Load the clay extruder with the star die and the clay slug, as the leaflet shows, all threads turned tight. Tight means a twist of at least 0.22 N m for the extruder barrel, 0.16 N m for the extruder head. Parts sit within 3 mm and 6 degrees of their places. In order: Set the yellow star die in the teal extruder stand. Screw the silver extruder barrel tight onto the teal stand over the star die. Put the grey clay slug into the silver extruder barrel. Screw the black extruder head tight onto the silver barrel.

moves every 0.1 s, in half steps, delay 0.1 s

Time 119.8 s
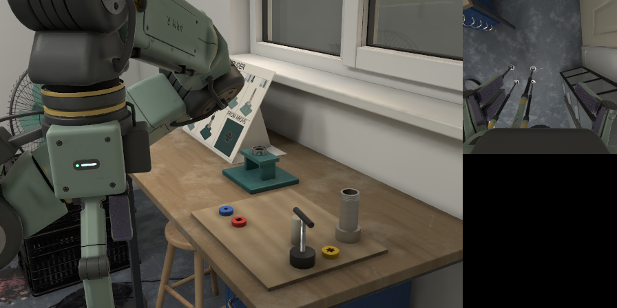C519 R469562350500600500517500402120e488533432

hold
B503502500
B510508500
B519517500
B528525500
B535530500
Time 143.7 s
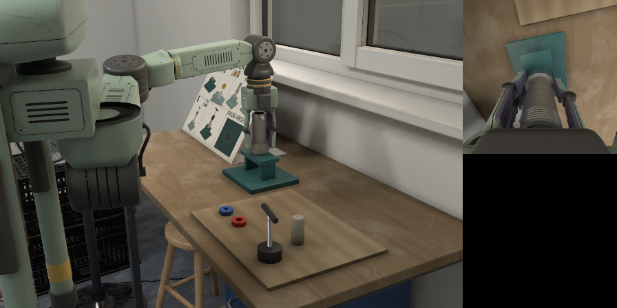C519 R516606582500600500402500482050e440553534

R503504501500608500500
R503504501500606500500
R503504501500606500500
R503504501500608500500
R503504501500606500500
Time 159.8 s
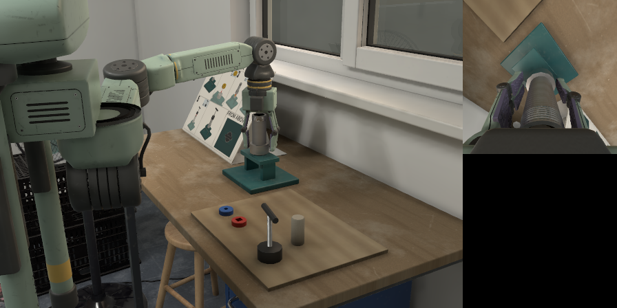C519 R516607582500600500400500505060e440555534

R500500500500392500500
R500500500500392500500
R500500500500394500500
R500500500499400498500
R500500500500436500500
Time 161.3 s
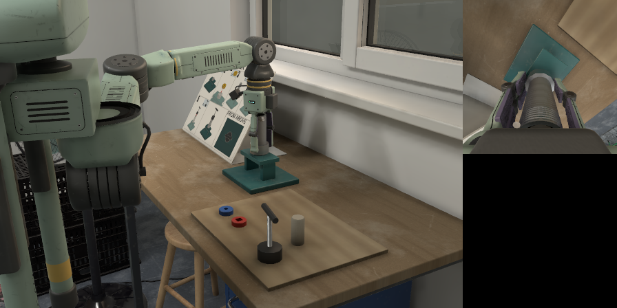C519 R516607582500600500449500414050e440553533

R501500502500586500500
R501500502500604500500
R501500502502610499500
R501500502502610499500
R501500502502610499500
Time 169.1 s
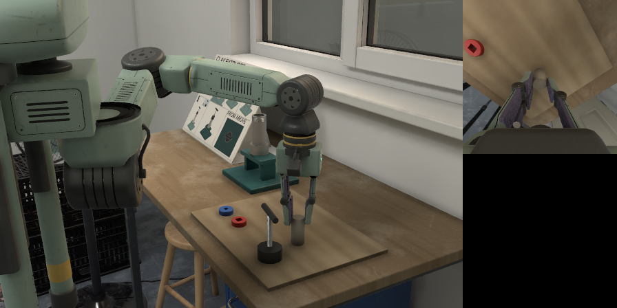C519 R530615487500600500597500474026e452550533

R498472514500496500500
R496460529500494500500
R493454544500492500500
R490446561500492500500
R488444575500490500500
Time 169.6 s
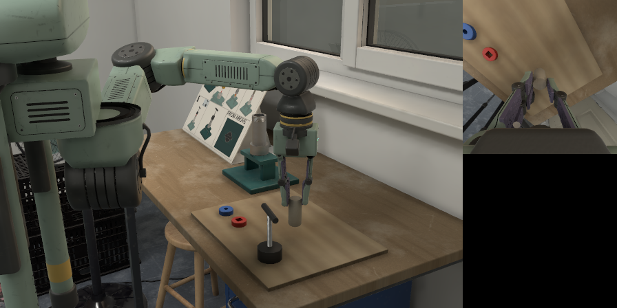C519 R529605495500600500598500479026e447547532

R488446582501488502500
R487450585501490502500
R487452585500490500500
R488454587500488500500
R488456587501488502500e485484492
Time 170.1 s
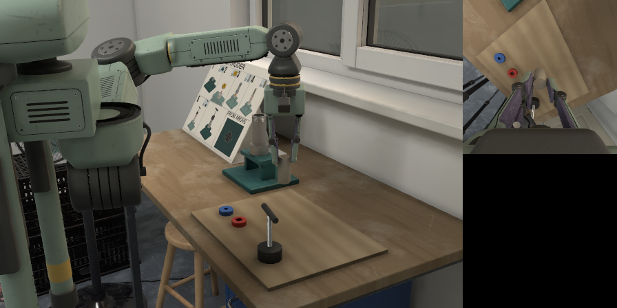C519 R525590520500600499600500490026e437544530

R487458589503490501500e489482492
R487458589502490499500
R487460589502488499500
R487462589503488501500
R488462591501488502500
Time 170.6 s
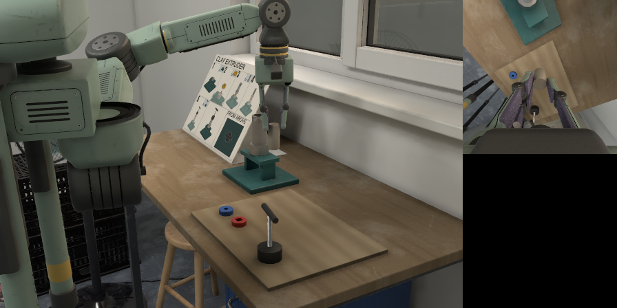C519 R522579542500600500600500500026e435541529

R487464589500490500500
R486466592502490499500
R487468594503488501500
R488470591503490501500
R490478579503492501500
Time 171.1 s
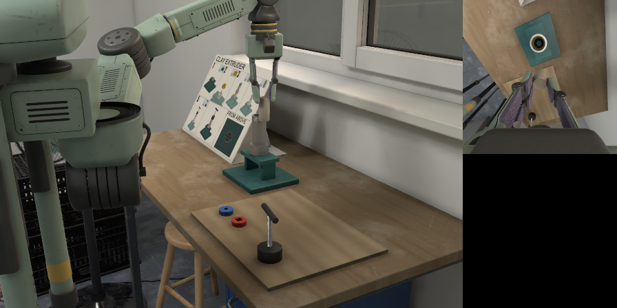C519 R518570568500600499599500510026e442539529

R491486567503492501500
R495496547503494501500
R497504530503496501500
R501504515
hold
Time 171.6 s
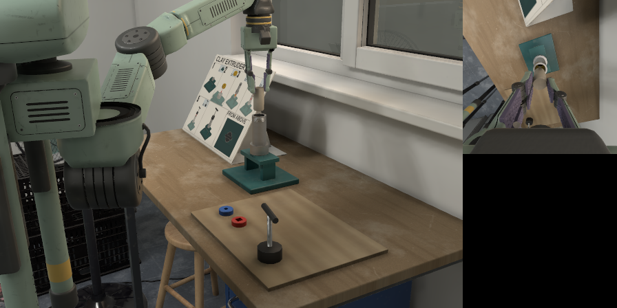C519 R516568582500600499599501516026e451539529

R500500500502500499500
hold
hold
R501508502
R501518502
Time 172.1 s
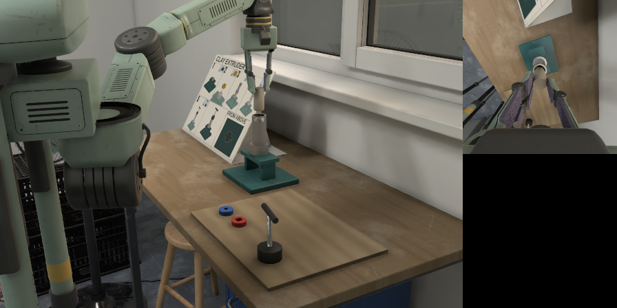C519 R516569582500600500599500516026e450539529

R500522500
R500520500
R500524500
R500532500
R500538500
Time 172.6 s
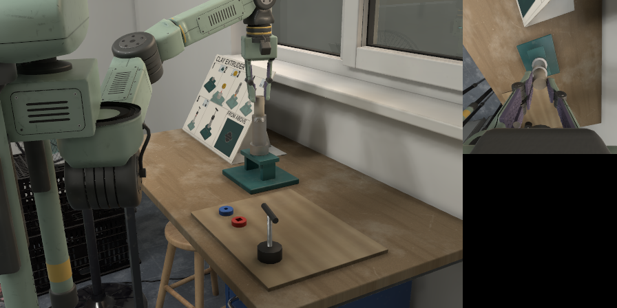C519 R516575582500600500599500516026e448542530

R500538500
R500532500
R500522500
R499512498
hold
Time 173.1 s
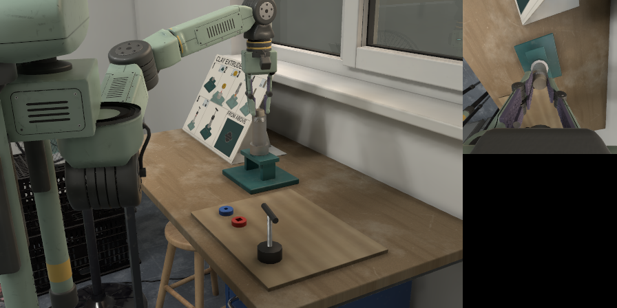C519 R516583582500600500599500516026e446546532

hold
hold
R500500500500500500508
hold
hold
hold
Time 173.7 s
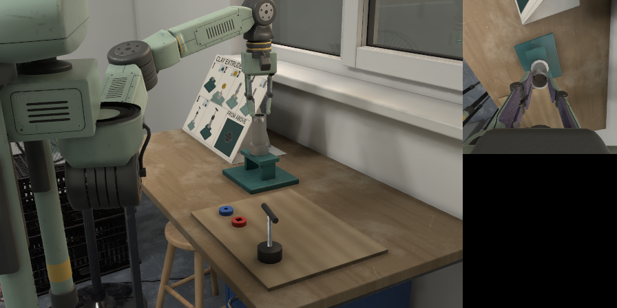C519 R516583582500600500599500516033e445546532

hold
hold
R501494488500498500536
R500488473500496500500
R498488452500496500500
R499494436500494500500
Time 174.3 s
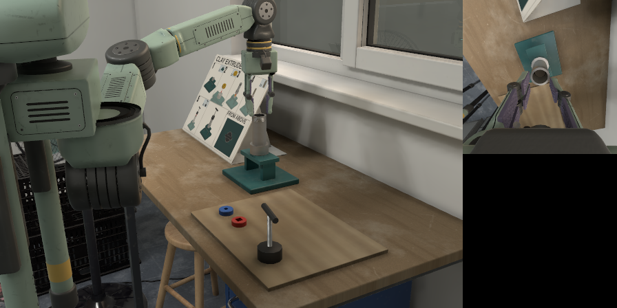C519 R516582579500600500599500517040e443545531

R500498420500492500500
R500502406498492501500e456486488
R498506398498492501500
R497508401497492499500
R499510400497490499500
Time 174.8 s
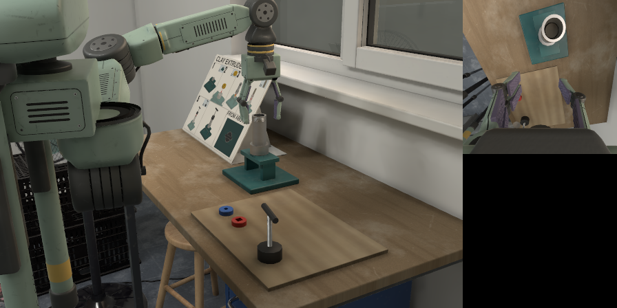C519 R516582554500600501597500524070e430542528

R500510397498490501500
R498510398498490501500
R499512400497492499500
R499514400497492499500e498504501
R501514399498492501500e506516508
